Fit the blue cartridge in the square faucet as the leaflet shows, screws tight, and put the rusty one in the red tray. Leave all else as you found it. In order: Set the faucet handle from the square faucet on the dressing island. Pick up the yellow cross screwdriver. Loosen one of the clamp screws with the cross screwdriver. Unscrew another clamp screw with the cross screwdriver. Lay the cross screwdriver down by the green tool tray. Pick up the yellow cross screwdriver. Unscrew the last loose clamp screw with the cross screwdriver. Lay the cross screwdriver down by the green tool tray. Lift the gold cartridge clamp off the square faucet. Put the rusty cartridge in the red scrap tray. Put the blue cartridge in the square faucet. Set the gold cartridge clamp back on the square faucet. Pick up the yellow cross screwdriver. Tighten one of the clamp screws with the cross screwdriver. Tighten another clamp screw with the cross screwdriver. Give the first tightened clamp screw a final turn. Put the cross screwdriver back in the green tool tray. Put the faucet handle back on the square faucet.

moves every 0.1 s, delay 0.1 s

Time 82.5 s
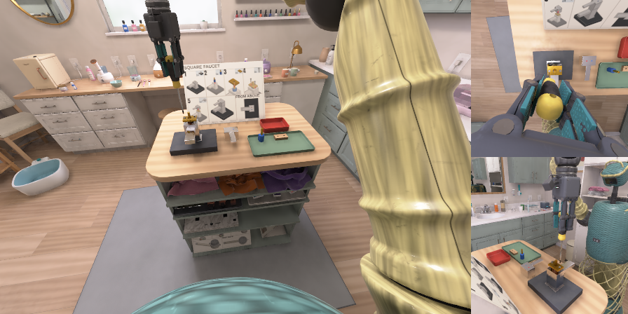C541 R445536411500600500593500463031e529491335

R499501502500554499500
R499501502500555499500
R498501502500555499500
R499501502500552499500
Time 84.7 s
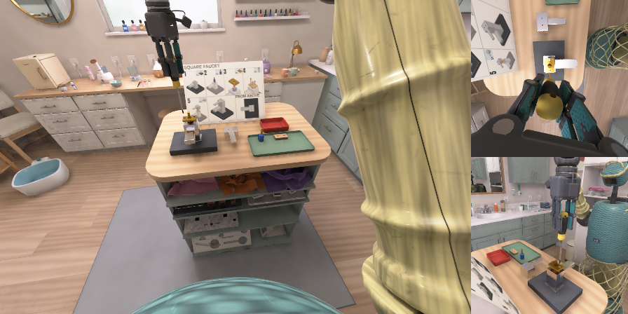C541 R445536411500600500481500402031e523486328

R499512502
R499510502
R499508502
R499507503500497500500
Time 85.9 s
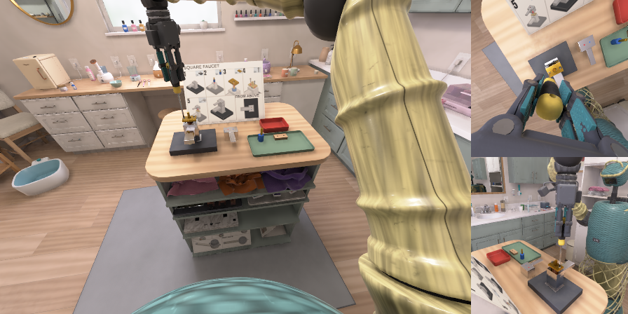C541 R444541411501600501591499459031e532498342

R497504502499450502500e534505507
R497505502499446501500
R497505501499445501500
R497505501499444501500
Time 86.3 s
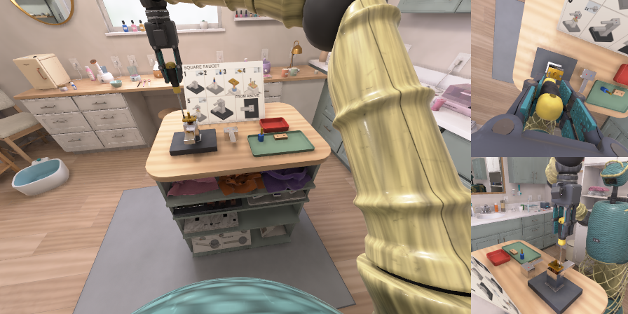C541 R443541411501600501594498534031e534503345

R498505501498444501500
R498505502498445501500
R499505502498446501500
R499505501498446501500
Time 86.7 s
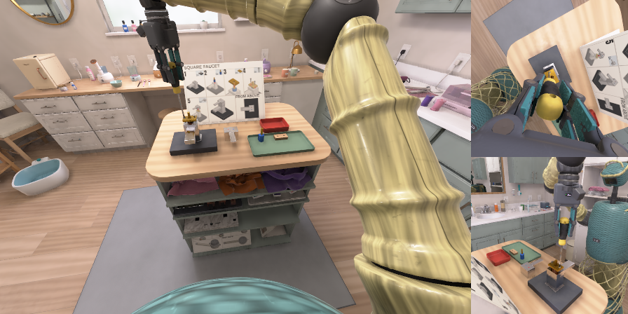C541 R443541411501600501539498592031e536509350

R499505501498447501500
R499505501498446501500
R499505501499446500500
R499505501499447500500
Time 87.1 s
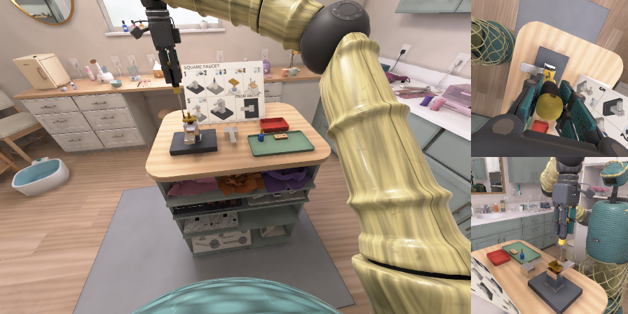C541 R444541410500600501462499593031e538514353

R499505502498446500500
R500505502498446500500
R500505502499447500500
R500505502499447500500
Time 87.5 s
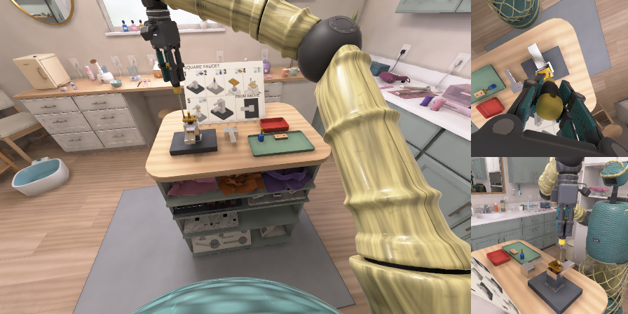C541 R444541410500600501407499538031e539519356

R500506503499450500500
R499506503499468500500
R499506503499489499500
hold
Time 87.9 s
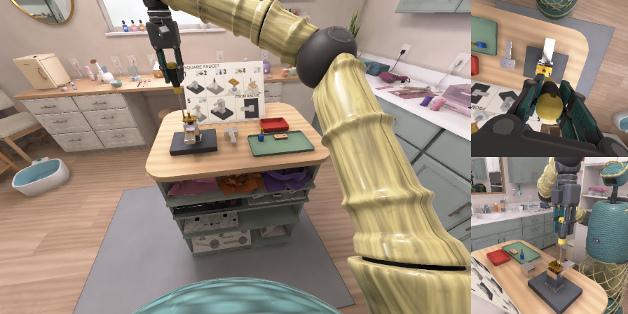C541 R444541410499600501400499491031e539522357

hold
R498501503e526495498
R498497503499503500500e525490496
R498496502499521500500
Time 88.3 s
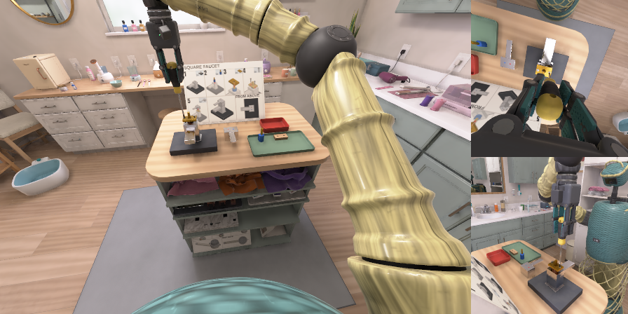C541 R444541410500600500400500493031e538520356

R498497500500542499500
R497500501500551499500
R496501502500553500500
R497501502500553500500
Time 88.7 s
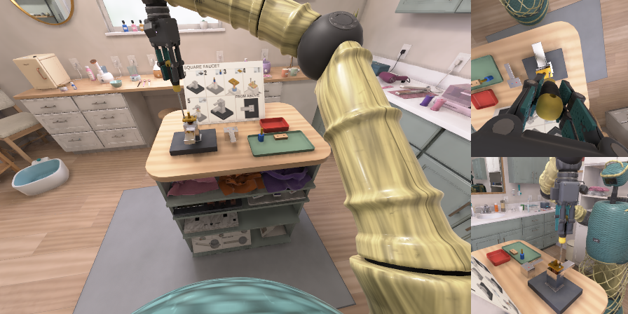C541 R444540410500600500413500550031e537516354

R498501502500552500500
R498501503500553500500
R497502503500553500500
R497501503500553500500
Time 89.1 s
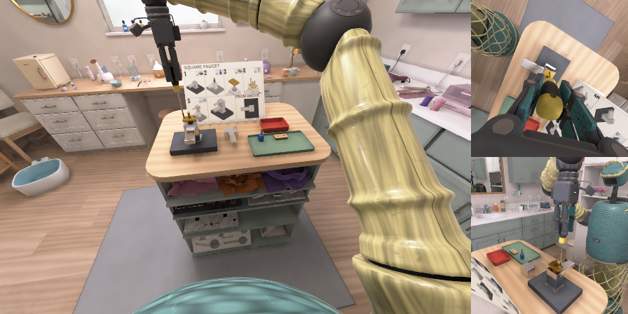C541 R444540410500600500484500599031e537510350

R497501503500554500500
R498501503499553500500
R498501504499555500500
R499501504500555499500
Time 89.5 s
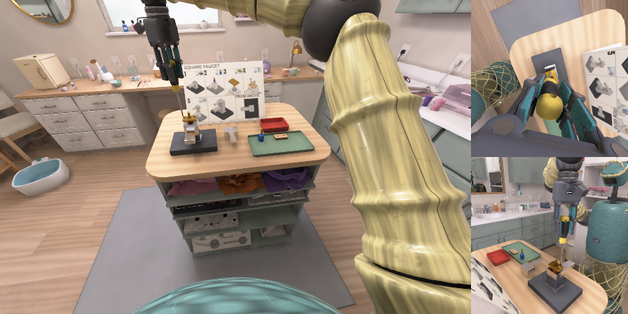C541 R443539411499600500560501580031e535505347

R499501504500556499500
R499501503500556499500
R500501503500555500500
R500501503500556500500
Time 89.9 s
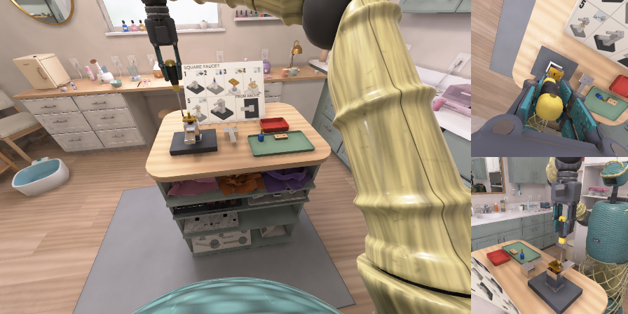C541 R443539411500600500600500509031e533499342

R500501503500556499500e519477483
R500501503500555499500
R500501503500556499500
R500501502500556499500
